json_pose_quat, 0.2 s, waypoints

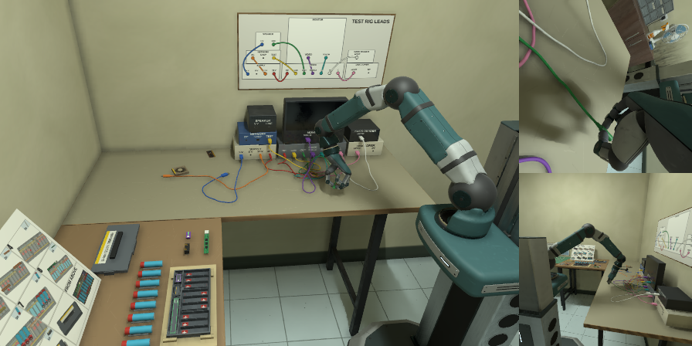R 304 -391 858, 33 29 -90, -90 40 -20, 0, tips 18 35 106, 20 53 108, 7 44 63. Base. Camera 737 765 1633, -10 -85 -51, -99 11 2
{"arm": {"position": [0.304, -0.391, 0.858], "rotation": [0.225, -0.549, 0.804, 0.027], "gripper": 0.000, "thumb": [0.018, 0.035, 0.106], "index": [0.020, 0.053, 0.108], "middle": [0.007, 0.044, 0.063]}, "base": [0.000, 0.000, 0.000]}

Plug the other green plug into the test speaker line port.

{"arm": {"position": [0.293, -0.399, 0.873], "rotation": [0.301, -0.685, 0.662, -0.047], "gripper": 0.001, "thumb": [0.019, 0.049, 0.098], "index": [0.022, 0.039, 0.098], "middle": [0.007, 0.045, 0.063]}}
